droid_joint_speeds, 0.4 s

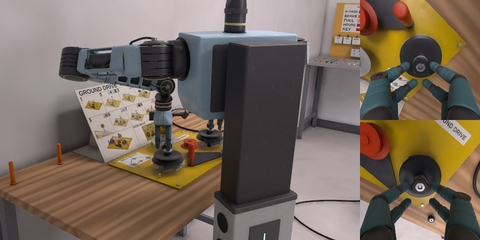R joints 80 49 -100 110 78 -76 90, 427 -176 108, 0 0 -100, 89 -45 0, 39, tips 19 -27 131, 19 27 131, -19 27 131, -19 -26 131. L joints 83 45 -111 135 -112 76 -109, 295 118 108, 1 0 -100, -93 38 -1, 35, tips 20 25 131, 19 -26 131, -19 -12 128, -19 12 128. Torso joints 780. Base. Camera -892 616 608, 86 -41 -30, -42 -91 2

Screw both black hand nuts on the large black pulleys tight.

[0.00, -0.02, 0.01, -0.05, 0.00, 0.00, -0.84, 0.92, 0.000, 0.020, -0.004, 0.000, -0.030, -0.008, 0.000, -0.029, -0.008, 0.000, 0.029, -0.008, 0.00, 0.00, 0.00, 0.01, 0.00, 0.00, 0.00, 0.68, -0.002, -0.004, 0.000, 0.000, 0.008, 0.000, 0.000, -0.013, 0.005, 0.000, 0.013, 0.004, 0.000, 0.000, 0.000, 0.000]
